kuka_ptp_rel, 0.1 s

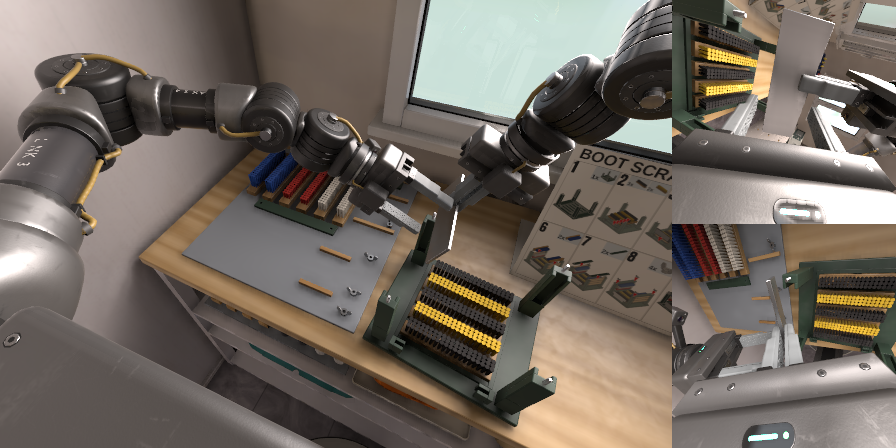R joints 117 15 -114 98 -44 25 0, 536 -13 262, 0 41 -91, 2 -91 -41, 5. L joints 89 41 -98 112 -20 16 -12, 501 24 252, 0 -90 -43, 0 -43 90, 71. Torso joints 737. Base. Camera 123 29 630, 61 25 -76, 38 -93 0

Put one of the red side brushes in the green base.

R: PTP_REL {A1 1.66, A2 -0.36, A3 -0.74, A4 3.54, A5 -0.35, A6 -1.23, A7 -4.89}
R: GRIP(0.0)
L: PTP_REL {A1 1.39, A2 1.24, A3 -0.85, A4 -0.10, A5 -2.29, A6 -0.28, A7 -1.40}
L: GRIP(37.6)
